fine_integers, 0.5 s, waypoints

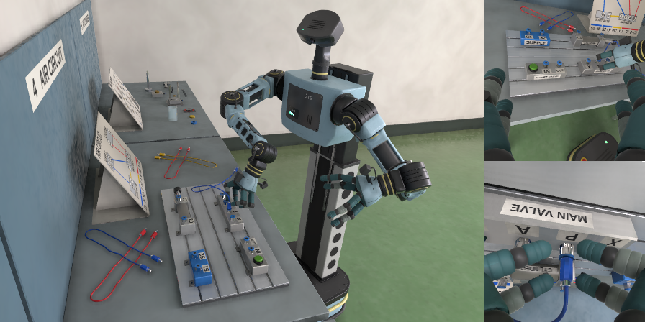R 493 115 885, 52 -4 -85, 4 100 -2, 20, tips 19 -18 109, 19 18 109, -19 18 109, -19 -18 109. L 374 433 1058, 68 -59 -44, -52 -81 28, 112, tips 19 66 131, 19 -66 131, -19 -66 131, -19 66 131. Base. Camera 1039 996 1586, -49 -75 -45, -85 53 4
49328,11529,88500,436,25894,-420,1961,1857,-1794,10879,1857,1787,10891,-1857,1828,10912,-1857,-1819,10932,37397,43329,105819,22476,-4461,12500,11170,1854,6612,13103,1857,-6613,13101,-1857,-6613,13101,-1857,6615,13100,0,0,0

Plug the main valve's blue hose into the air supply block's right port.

42305,6083,93070,-697,29068,-55,2893,1858,-2296,10879,1857,2291,10893,-1857,2307,10914,-1857,-2314,10933,37395,43309,105821,22488,-4469,12504,11170,1854,6612,13103,1857,-6616,13100,-1857,-6616,13100,-1857,6616,13100,-9,-18,0
